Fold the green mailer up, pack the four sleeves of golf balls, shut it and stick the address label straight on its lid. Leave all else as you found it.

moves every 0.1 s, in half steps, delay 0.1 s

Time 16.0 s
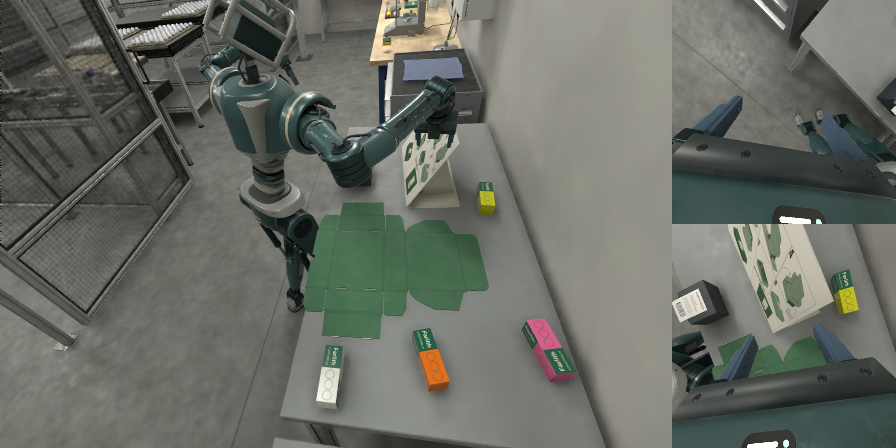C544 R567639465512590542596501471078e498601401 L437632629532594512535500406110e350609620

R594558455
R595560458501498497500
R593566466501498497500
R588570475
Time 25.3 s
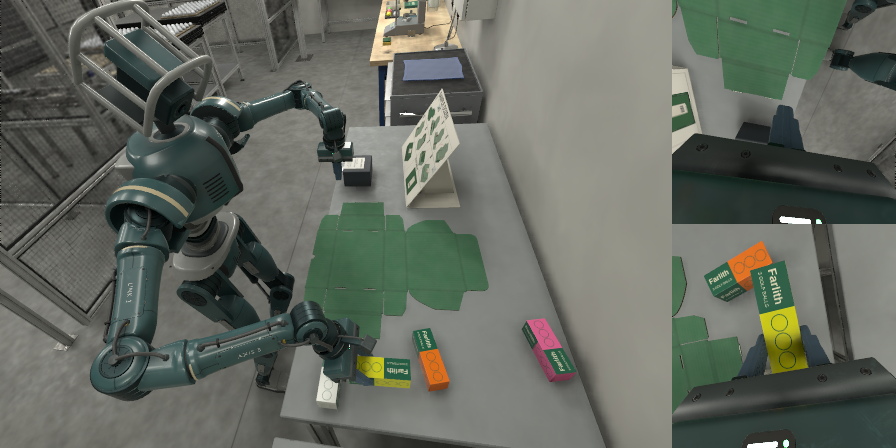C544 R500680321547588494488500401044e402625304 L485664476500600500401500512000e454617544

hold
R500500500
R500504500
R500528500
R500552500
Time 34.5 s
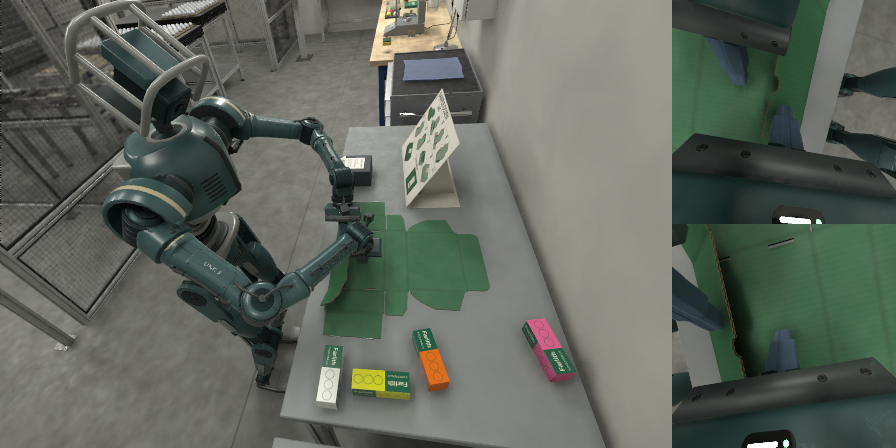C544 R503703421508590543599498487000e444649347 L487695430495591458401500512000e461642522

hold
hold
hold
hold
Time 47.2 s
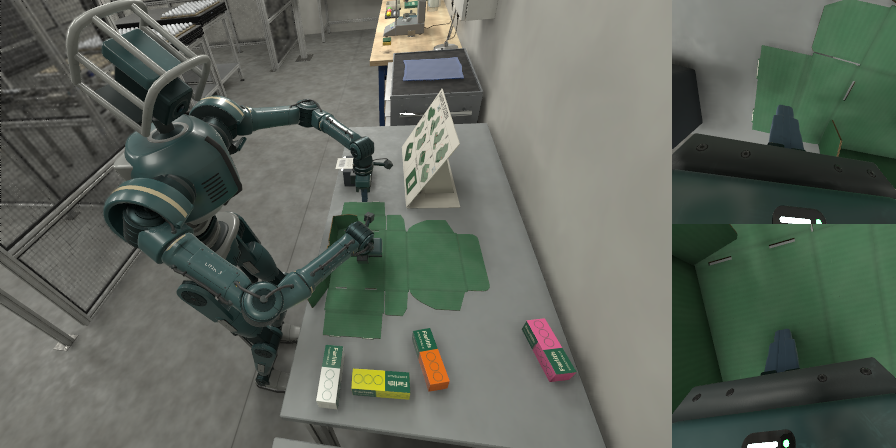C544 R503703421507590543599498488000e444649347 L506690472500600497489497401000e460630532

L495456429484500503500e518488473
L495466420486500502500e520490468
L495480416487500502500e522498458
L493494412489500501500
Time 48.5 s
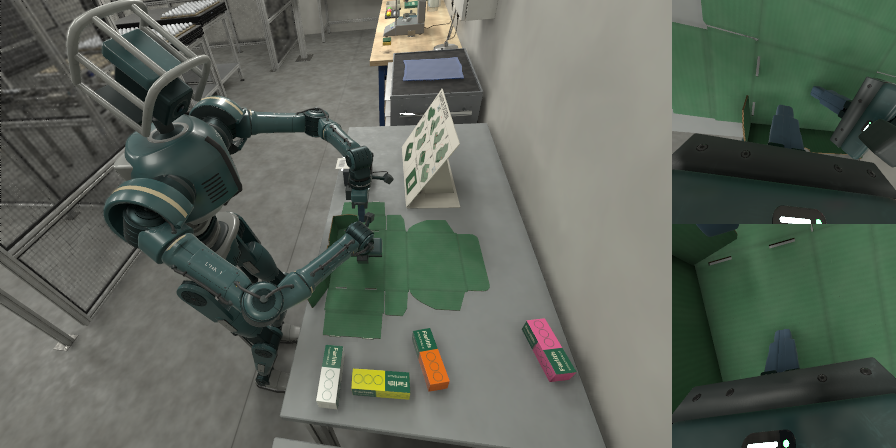C544 R503703421507590543599498488000e444649347 L502681439498599483488483402000e468630514

L575496573509500500500
L590500590511500499500
L587510589513500498500
L583528589515500499500e502488495
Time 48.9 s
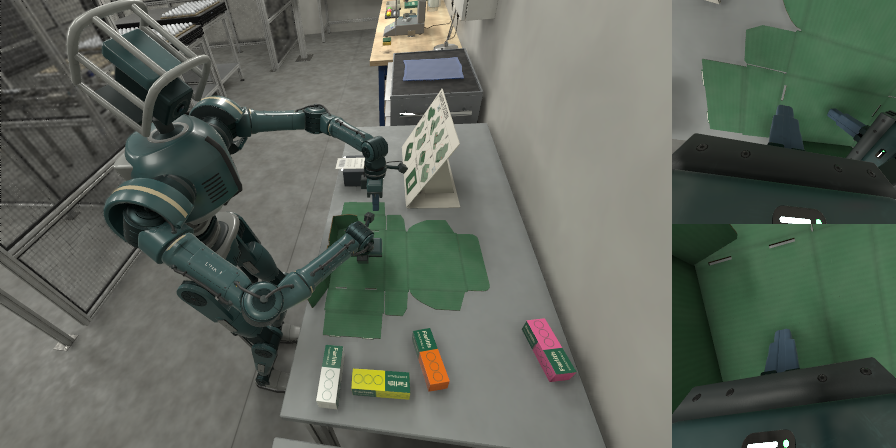C544 R503703421507590543599498488000e444649347 L521682458499600491489491401000e469628516

L575544586515500499500e503496488
L559568567513500498500e503514479
L539588543508500498500e499528476
L521582521
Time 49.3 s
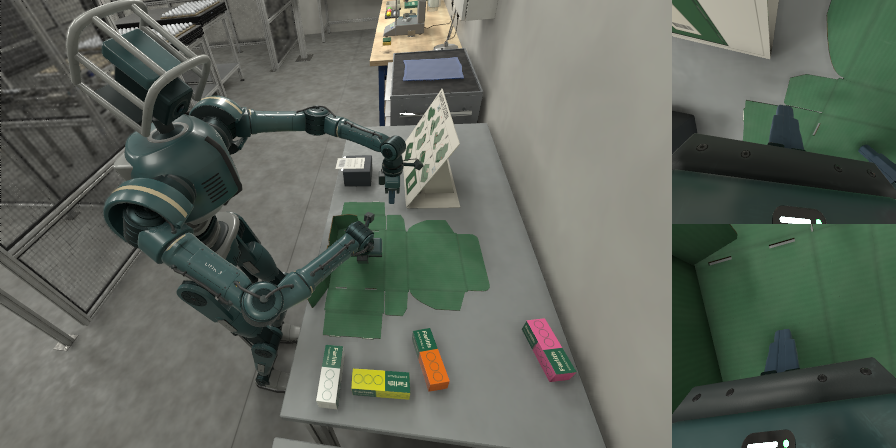C544 R503703421507590543599498488000e444649347 L531697470500600499489499401000e469630511

L508566507504502498500
L502546499502502499500
L501532497
L504518498
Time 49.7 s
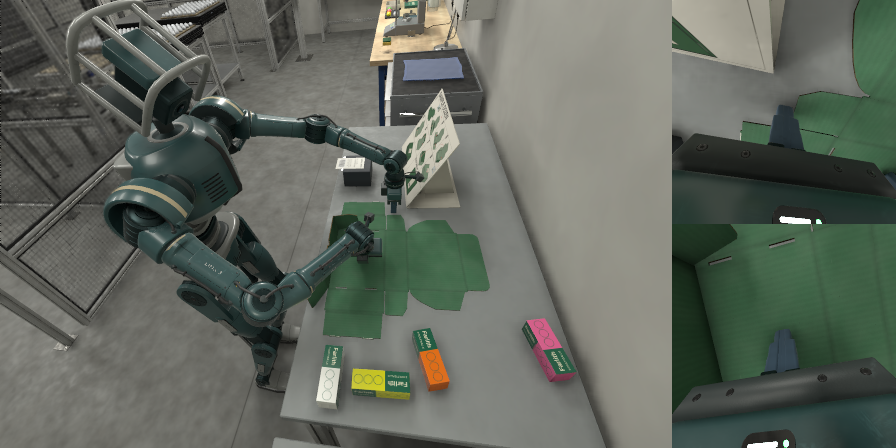C544 R503703421507590543599498488000e444649347 L531705471500600500488500401000e469634508

hold
L503508501
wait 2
L503508496
L502508495
L501508488
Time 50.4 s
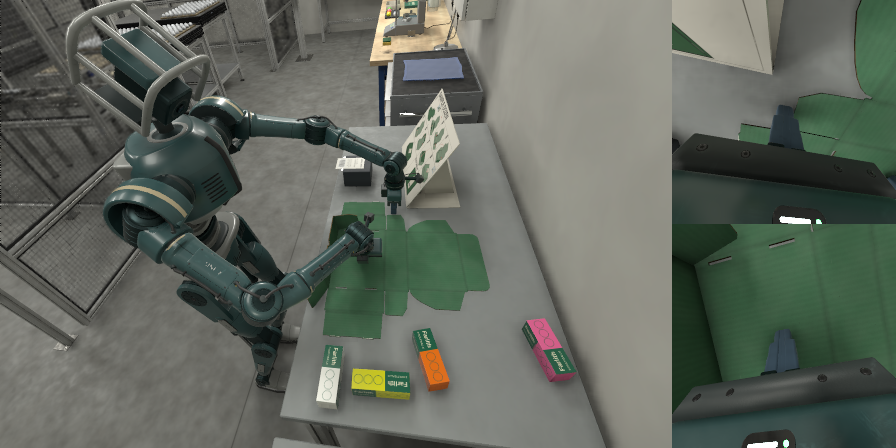C544 R503703421507590543599498488000e444649347 L531705471500600500488500401000e469634508

L501506484
L501502484
L501496488
L501480488
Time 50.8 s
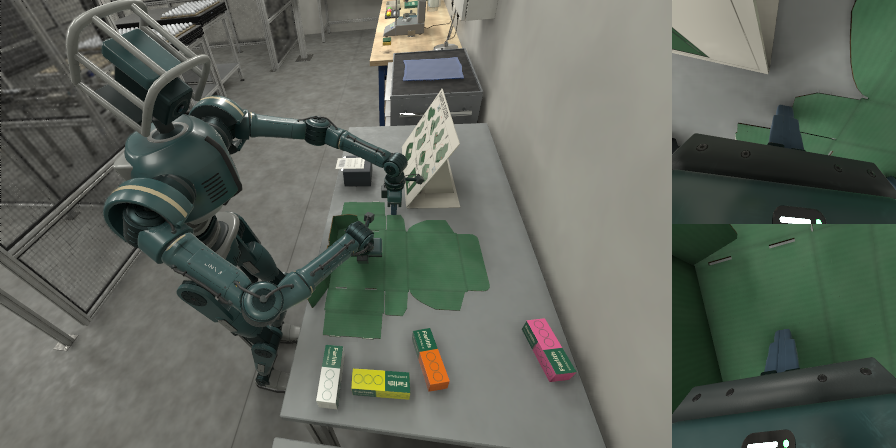C544 R503703421507590543599498488000e444649347 L531705469500600501489501401000e469634507

L499462485
L499450474
L497446461
L495450444494500501500
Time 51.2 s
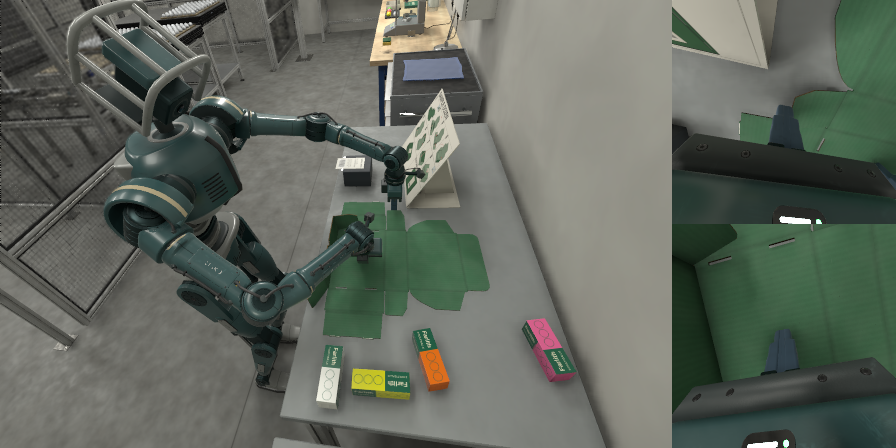C544 R503703421507590542599498488000e444649347 L531693465500600501489501401000e470630508

L495460429489500501500
L493478417486500502500
L493498412486502502500e507498459
L495512420485500501500
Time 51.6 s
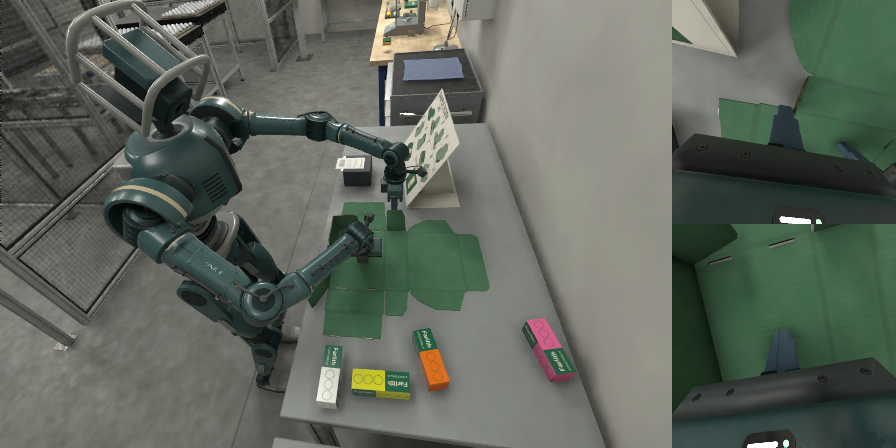C544 R503703421507590543599498488000e444649347 L529688449499600492488492401000e472628501

L494526427485500501500
L495544438486500502500
L496556451489500501500
L500566467494500501500
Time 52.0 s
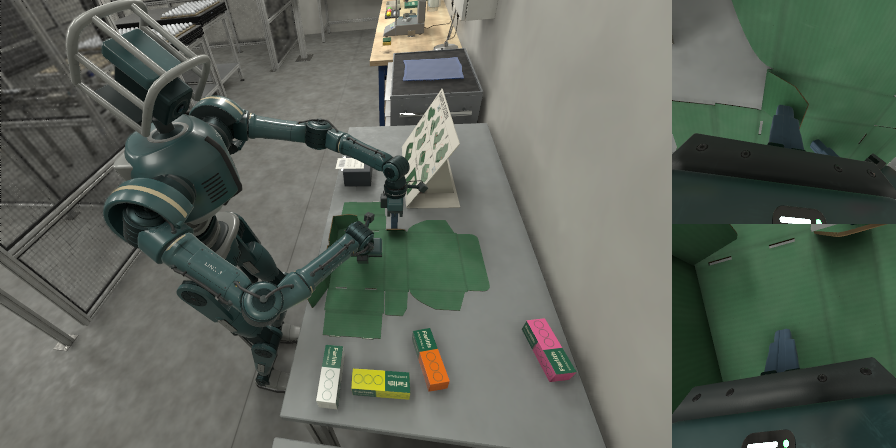C544 R503703421507590543599498488000e444649347 L528696438498599484489484402000e471633493

L500560482
L503500510500500500500
L506436539504500498500
L504414569506500499500e510456575
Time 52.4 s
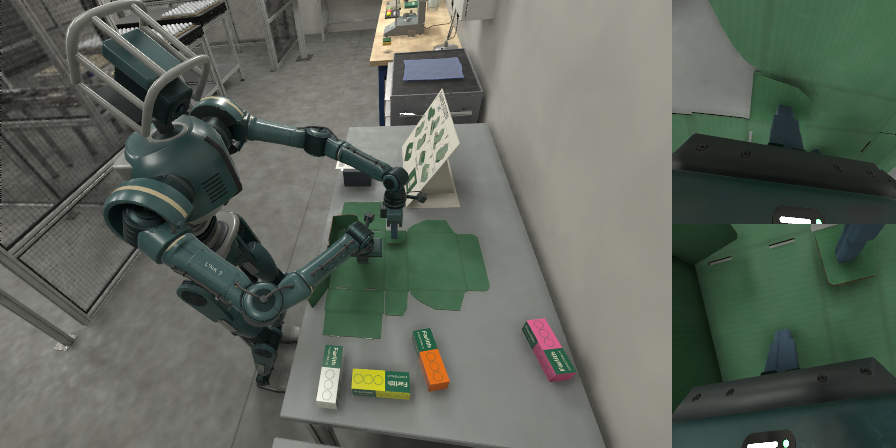C544 R503703421507590543599498488000e444649347 L528696439499599484489484402000e471634495

L494422585509500500500
L480448596512500501500
L468476604512500501500
L462500610510500502500
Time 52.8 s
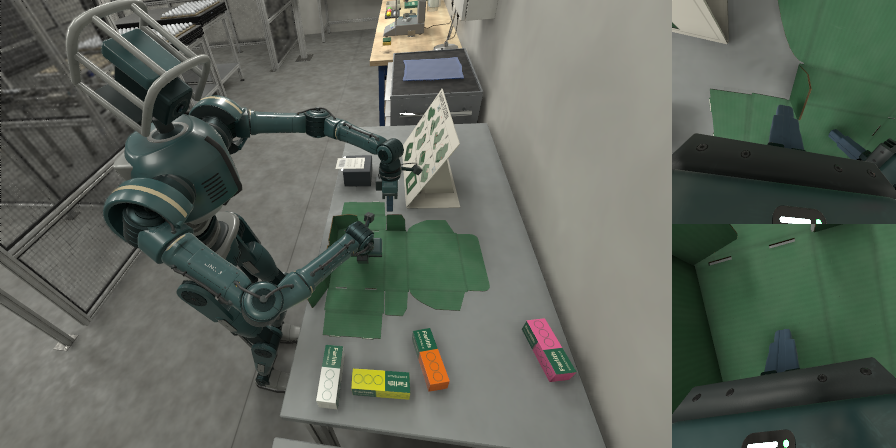C544 R503703421507590543599498488000e444649347 L523684462500600492488492401000e469628514

L457514612508500503500
L454522611507500501500e454496598
L455526609509500500500
L458548592507500501500
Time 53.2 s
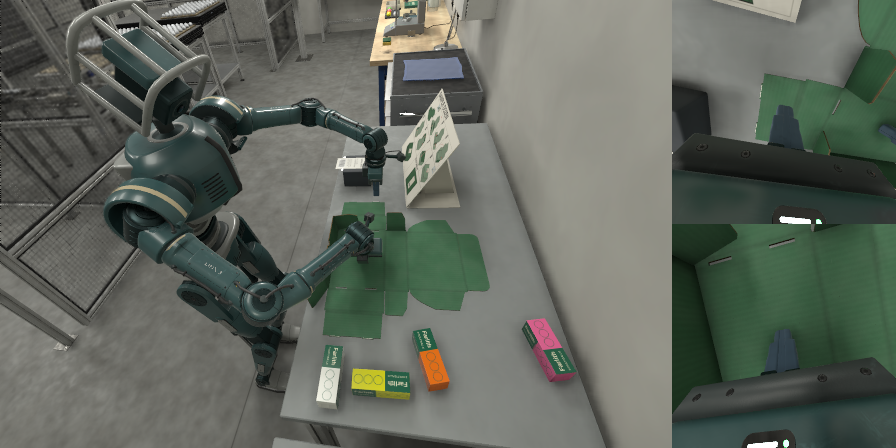C544 R503703421507590543599498488000e444649347 L514687482501600497488497401000e460628535

L465574570505500502500
L479578544
L490564520
L496546506
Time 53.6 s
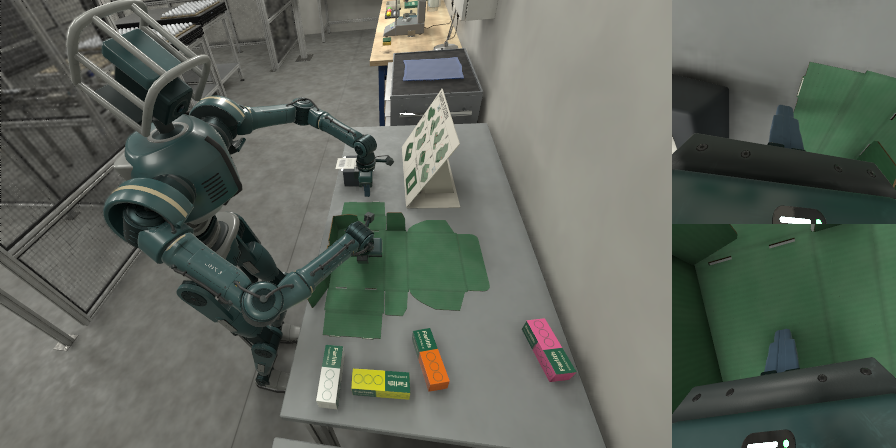C544 R503703421507590543599498488000e444649347 L509702493500600500489500401000e453632541

L501532502
L503518501
L504514500
hold
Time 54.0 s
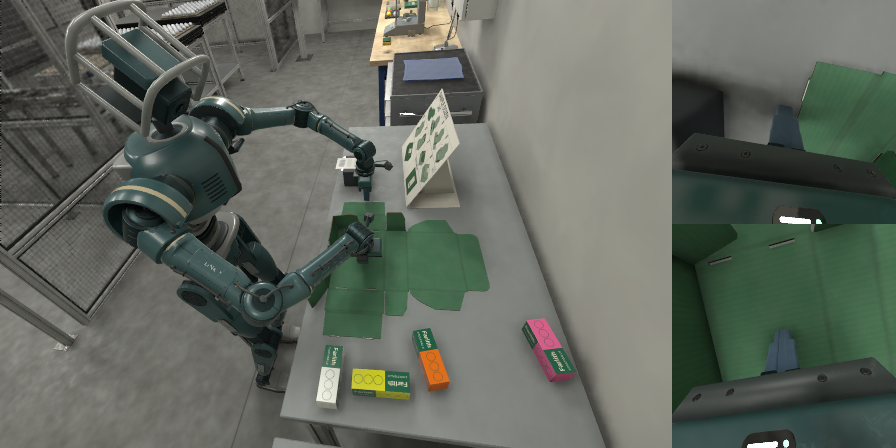C544 R503703421507590543599498488000e444649347 L509704493500600499489499401000e453634541

hold
L502512490
L501510479
L500508473
L499508471
L499506480
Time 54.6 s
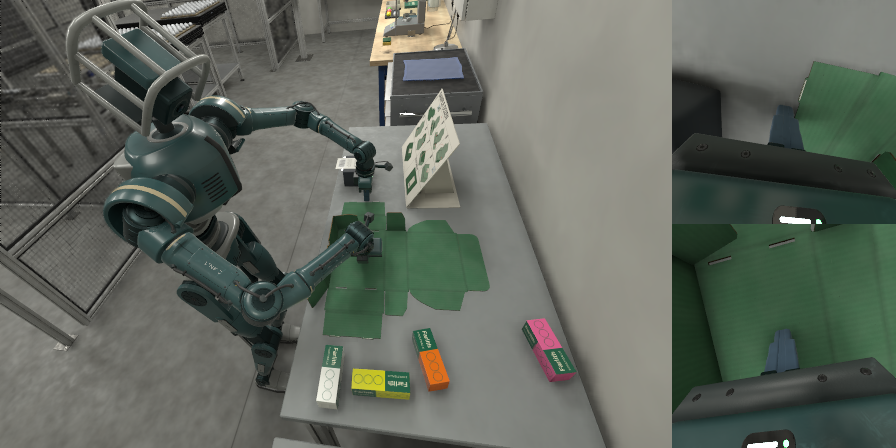C544 R503703421507590543599498488000e444649347 L509704491501600500489500401000e454634539

L500502487
L501494488
L500484487
L501472484
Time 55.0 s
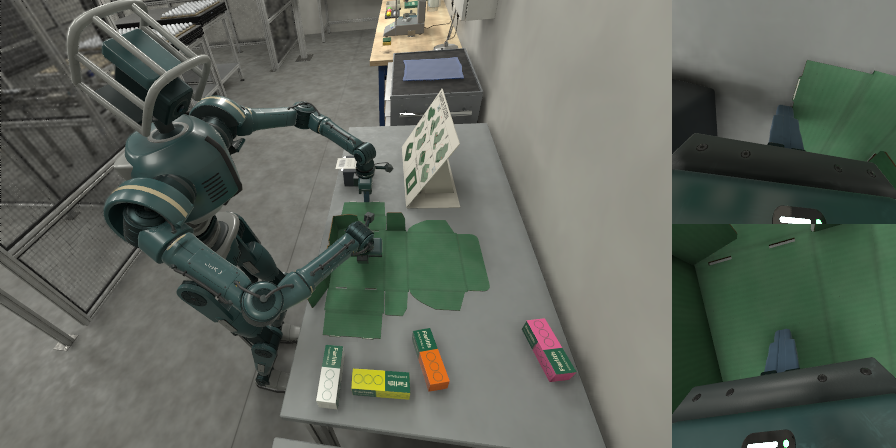C544 R503703421507590542599498488000e444649346 L508703490500600501489501401000e454634539

L498466479
L499462471
L499464465e514482491
L497470457
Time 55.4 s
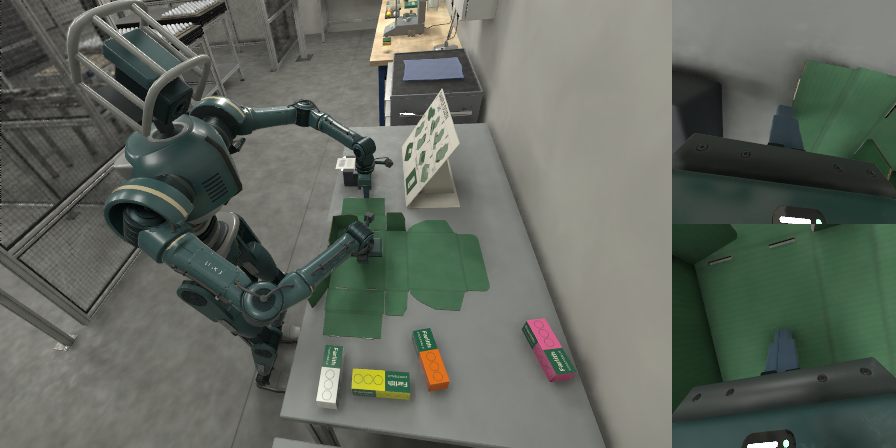C544 R503703421507590542599498488000e444649347 L508695487500600501489501401000e456630539

L497478448
L495488436
L494496423491502500500
L494488419486502502500
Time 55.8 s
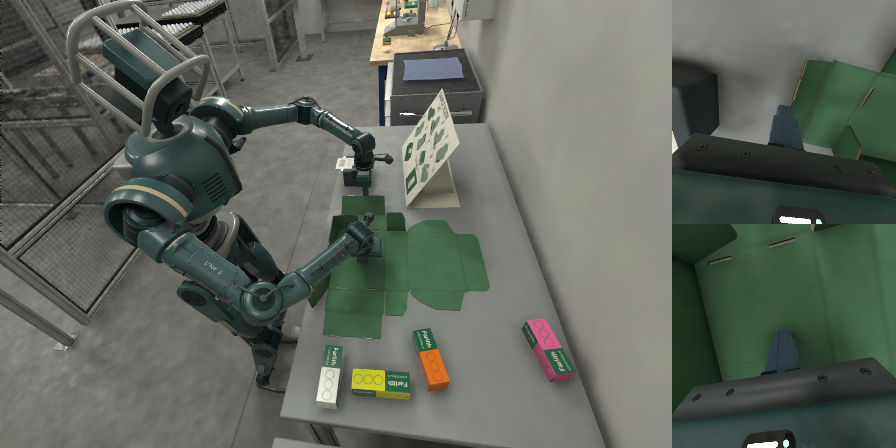C544 R503703421507590542599498488000e444649347 L507690479500600500489500401000e459630534

L496462428483500502500
L496454427483500502500
L494462419485500501500
L494476410487500502500
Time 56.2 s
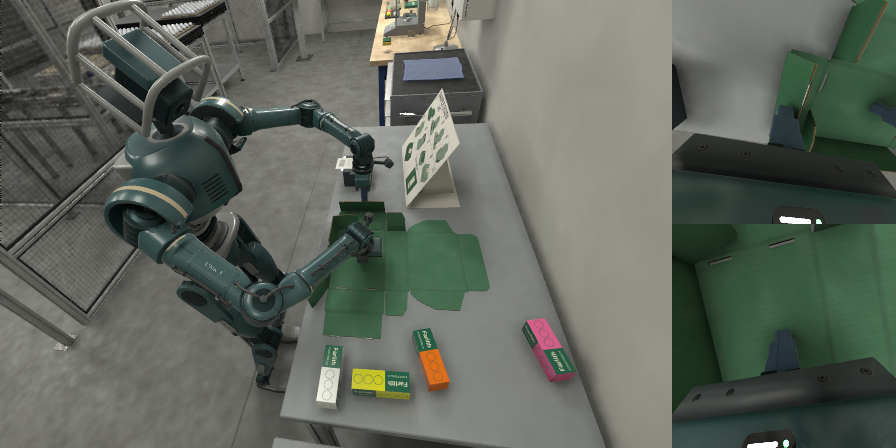C544 R503703421507590543599498488000e444649346 L505683463499599489488489401000e463630529

L494490410489500501500e523500451
L495502416
L496508428496500500500
L498508454
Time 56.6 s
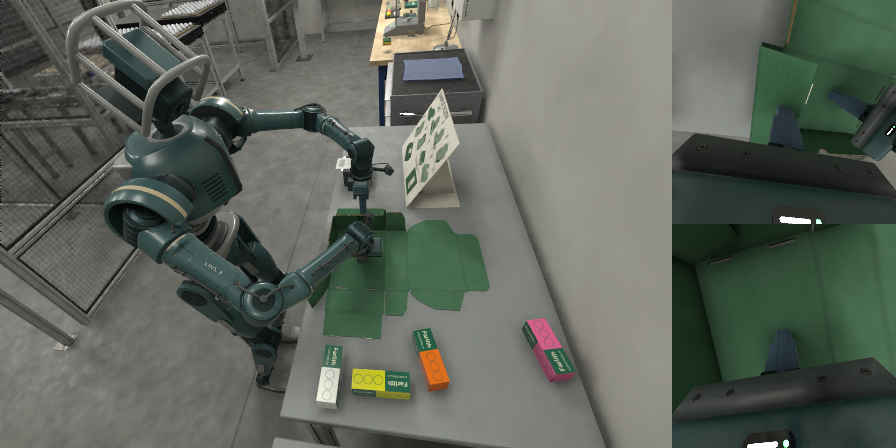C544 R503703421507590543599498488000e444649347 L503681443498599483488483402000e467630518

L502504481
L503504496500500500500
hold
hold
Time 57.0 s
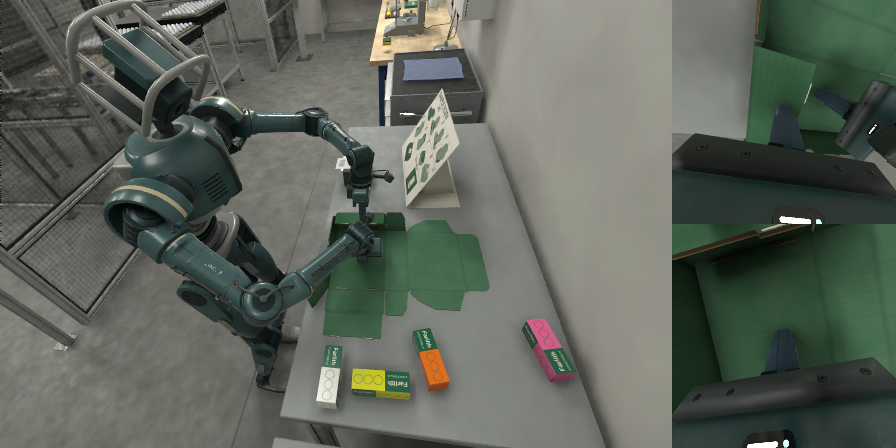C544 R503703421507590543599498488000e444649347 L503681441498598483489482402000e468631516

L503476496
L503450492
L502438490
R494520496 L502444490
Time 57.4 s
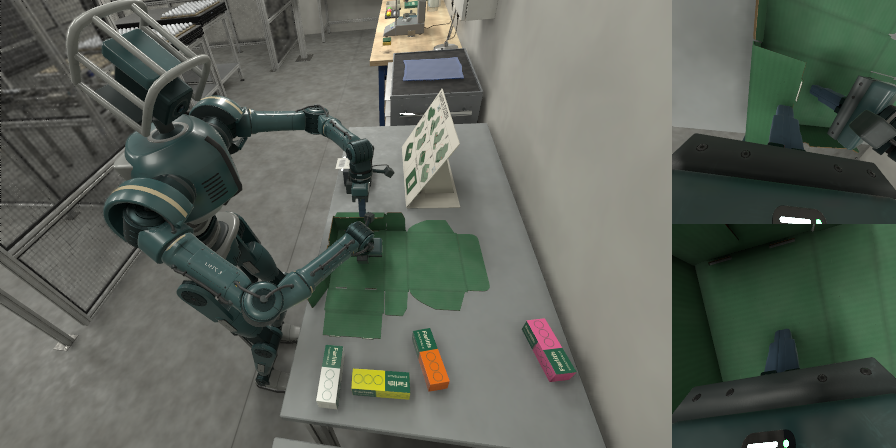C544 R503703421507590543599498488000e444649347 L502671439498598483488482402000e469627515

R487486477497500504500 L504464494
R476446456495500504500 L503492492
R464416449494502501500 L497526461497500499500
R445416451492500502500 L493554430494500501500e508520452
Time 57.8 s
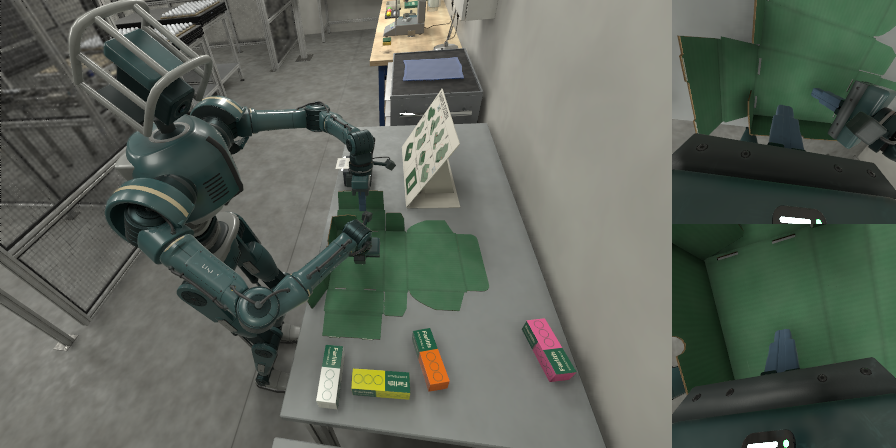C544 R498693414506592540599499487000e442645339 L503670436498598482488481402000e470626512

R429428454490500503500e472460438 L494584436
R416442454490500503500e466462439 L499602461497500499500
R405460459490500503500 L498608479
R398478463490498503500 L498602487
